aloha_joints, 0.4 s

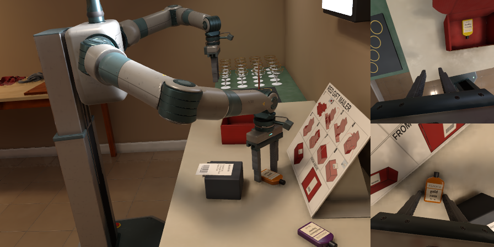R joints 73 55 -91 95 78 -76 97, 596 -385 14, 0 0 -100, -82 -57 0, 72. L joints 102 50 -103 118 94 -83 52, 531 256 202, 0 0 -100, -26 -97 0, 41. Torso joints 731. Base. Camera 321 -1438 632, 2 93 -36, 99 -6 -11
[1.774, 0.880, -1.794, 2.061, 1.649, -1.454, 0.902, 0.32, 1.267, 0.968, -1.591, 1.661, 1.366, -1.319, 1.692, 0.56, 0.731, 0.000, 0.000, 0.000]

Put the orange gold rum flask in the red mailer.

[1.774, 0.880, -1.794, 2.062, 1.649, -1.454, 0.902, 0.32, 1.268, 0.967, -1.590, 1.659, 1.368, -1.320, 1.689, 0.37, 0.731, 0.000, 0.000, 0.000]
